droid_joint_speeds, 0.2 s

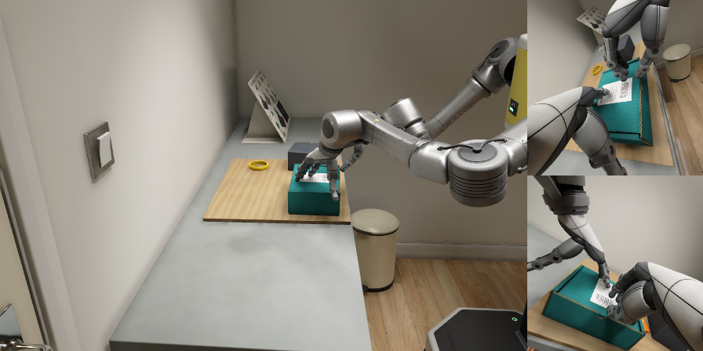R joints 39 11 -54 111 -13 -98 71, 618 25 971, 34 6 -94, 93 -13 33, 14, tips 17 43 134, 26 73 136, 6 73 135, -11 74 131. L joints 56 47 -55 102 71 -62 0, 672 124 936, -1 6 -100, -50 87 6, 104, tips 6 32 123, 31 -148 113, 5 -159 118, -17 -142 119. Torso joints 746. Base. Camera 696 1271 1449, 11 -92 -38, -99 -11 -3

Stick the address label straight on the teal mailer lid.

[-0.14, 0.27, 0.22, 0.51, 0.17, -0.10, -0.25, 0.87, 0.000, 0.000, 0.000, 0.000, 0.000, 0.000, 0.000, 0.000, 0.000, 0.000, 0.000, 0.000, 0.00, 0.00, 0.00, -0.01, 0.00, 0.00, 0.00, 0.00, 0.000, 0.000, 0.000, 0.000, 0.000, 0.000, -0.001, 0.015, 0.011, 0.002, 0.016, 0.014, 0.000, 0.000, 0.000, 0.00]
